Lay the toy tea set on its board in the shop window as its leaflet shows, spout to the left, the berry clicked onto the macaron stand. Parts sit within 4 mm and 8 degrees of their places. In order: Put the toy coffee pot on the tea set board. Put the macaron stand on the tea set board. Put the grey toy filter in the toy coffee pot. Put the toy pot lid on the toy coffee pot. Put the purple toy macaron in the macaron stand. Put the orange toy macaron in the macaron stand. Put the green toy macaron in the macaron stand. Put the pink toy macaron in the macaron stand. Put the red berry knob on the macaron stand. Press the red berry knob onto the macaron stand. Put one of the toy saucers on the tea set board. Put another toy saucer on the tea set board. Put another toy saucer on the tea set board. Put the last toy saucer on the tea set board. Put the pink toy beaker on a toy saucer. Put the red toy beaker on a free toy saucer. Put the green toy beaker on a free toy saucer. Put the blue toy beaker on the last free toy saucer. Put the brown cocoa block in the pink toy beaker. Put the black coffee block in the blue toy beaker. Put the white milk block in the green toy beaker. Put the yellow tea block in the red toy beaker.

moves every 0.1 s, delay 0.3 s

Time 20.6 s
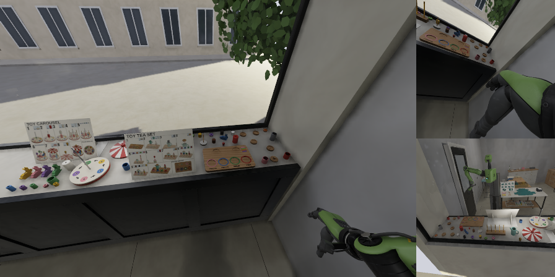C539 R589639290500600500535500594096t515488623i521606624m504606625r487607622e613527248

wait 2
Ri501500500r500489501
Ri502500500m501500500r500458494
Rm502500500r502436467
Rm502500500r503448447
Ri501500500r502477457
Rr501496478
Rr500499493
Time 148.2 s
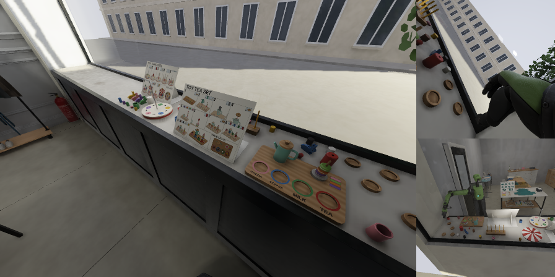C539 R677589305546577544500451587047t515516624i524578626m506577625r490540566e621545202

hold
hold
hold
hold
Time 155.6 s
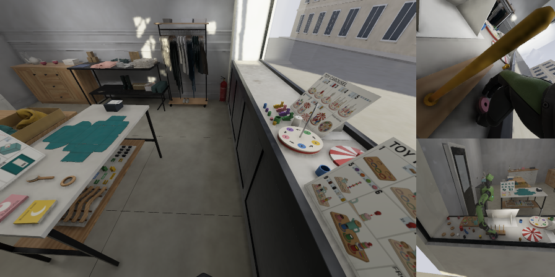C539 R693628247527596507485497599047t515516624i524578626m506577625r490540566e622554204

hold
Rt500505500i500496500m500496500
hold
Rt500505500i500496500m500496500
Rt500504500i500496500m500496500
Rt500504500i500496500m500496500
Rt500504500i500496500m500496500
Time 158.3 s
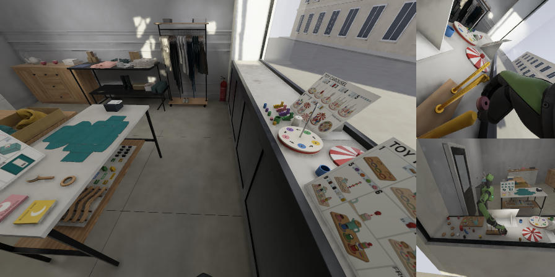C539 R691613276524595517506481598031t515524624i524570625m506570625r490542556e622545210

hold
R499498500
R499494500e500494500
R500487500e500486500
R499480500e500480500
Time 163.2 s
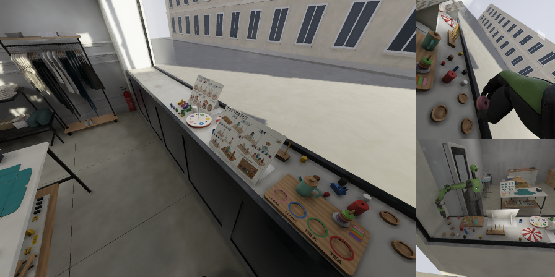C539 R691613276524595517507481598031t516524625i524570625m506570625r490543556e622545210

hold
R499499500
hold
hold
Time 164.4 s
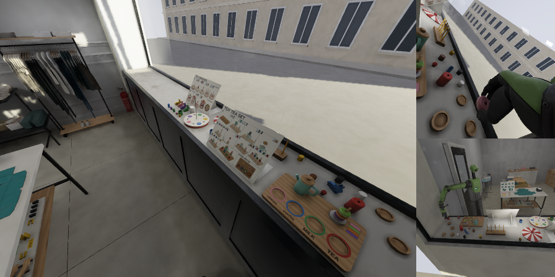C539 R686620281526593525520470593032t516523624i524570625m506570625r490543556e622549205

R481506515510513497500t500511498i499494499m500495499
R485504512509514495500
R489503509506514493500
R491503508503514492500
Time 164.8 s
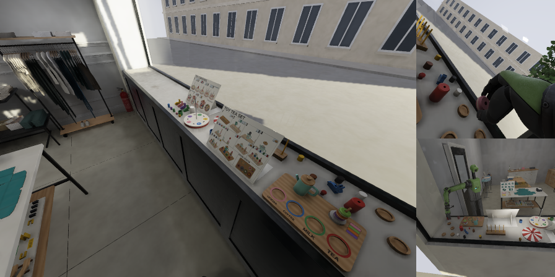C539 R677625289530589534537456582032t516523624i524570625m506570625r490543556e621559197

R490504509500514492500
R486506512498514494500
R480506516496512496500
R476504520494511499500
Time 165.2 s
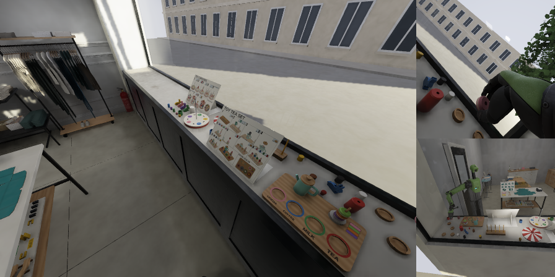C539 R673626293546583533548446569032t515523624i524570625m506570625r490543556e617577192

R474501520492510502500
R474500519491509505500
R475500517489508508500
R476500515489508510500
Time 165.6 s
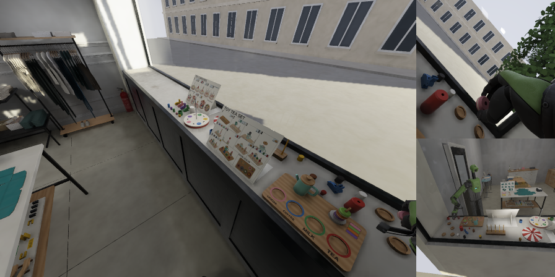C539 R665628299553583518558449564032t515523624i524570625m506570625r490543556e609602200

R475500514489507512500
R474499513489505513500t501512497i499494498m500494498
R471497513488503514500
R470496513489501514500
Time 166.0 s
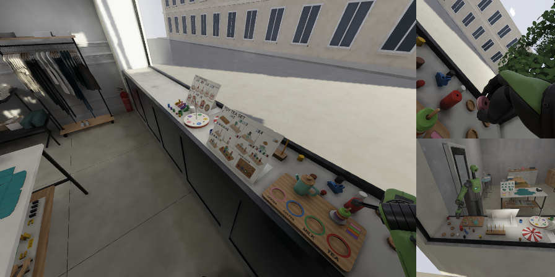C539 R654628305543590500570466563032t515523624i524570625m506570625r490543556e601616219

R473501511491499511500
R480508508494498508500
R489513504497498505500
R496515501499499502500
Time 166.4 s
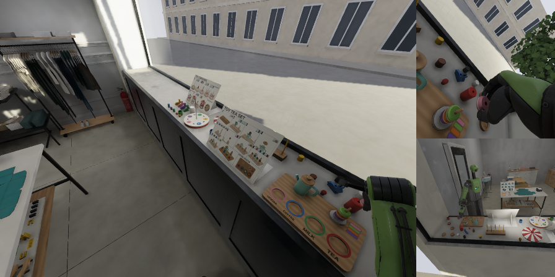C539 R642628310525596485576490564031t516523624i524569625m507570625r490543556e595619238

R500511500
R500505500500499500500
hold
hold
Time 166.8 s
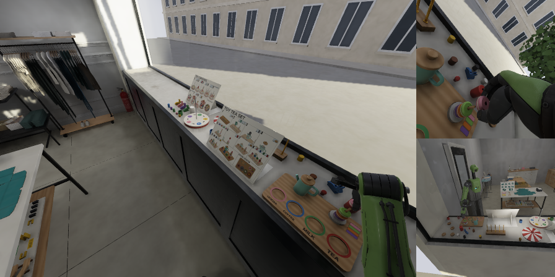C539 R637633311520596481575498566031t516523624i524569625m507570625r490543556e591620242

R500500500
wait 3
R499505500
R499511500500499500500
R499512500
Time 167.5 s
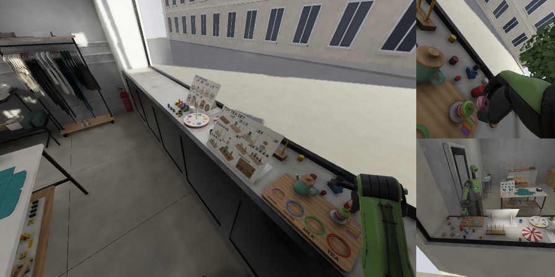C539 R637634312520596481575498567031t516523624i524569625m507570625r490543556e591621242

R500510500500499500500
R500511500
R499515500500498500500
R499516500
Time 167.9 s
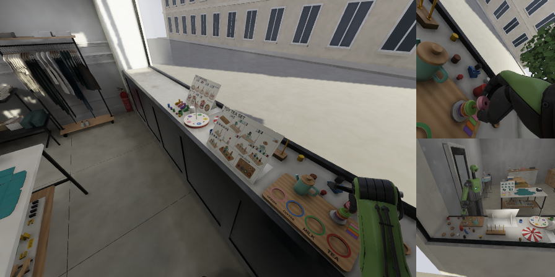C539 R637638312520596481574498567031t516523624i524569625m507570625r490543556e590622240

R499515500501498500500
R500509500
hold
R500500500500500500500
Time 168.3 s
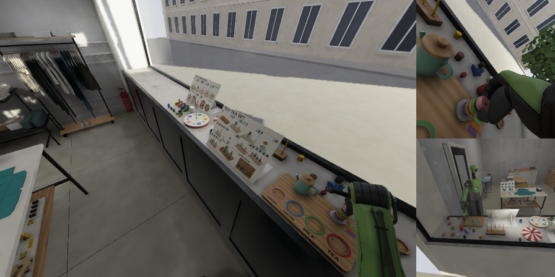C539 R637643312521596482572498569031t516523624i524569625m507570625r490543556e589624238

hold
Rt500509498i500496499m500496498
Rt500503500i500499500m500499500
R500499500t500499500i500501500m500501500
Rt500498500i500502500m500502500
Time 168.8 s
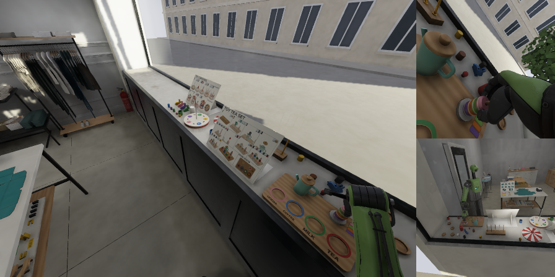C539 R637645312521596482572497569031t516523624i524569625m507570625r490543556e588624237

Rt500497500i500503500m500503500
Rt500496500i500504500m500504500
Rt500496500i500504500m500505500r500498504
Ri500504500r500499505
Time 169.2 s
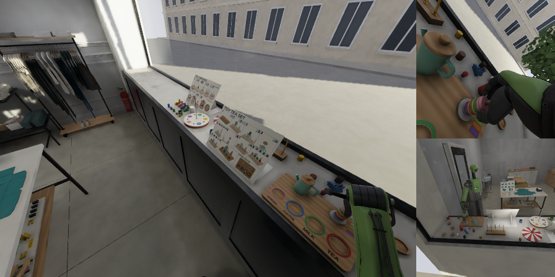C539 R637645312521596482572497569035t515521624i524571625m507572625r490543556e588624237

Rt500498500r500499506
Rr500499506
Rr500499505
hold
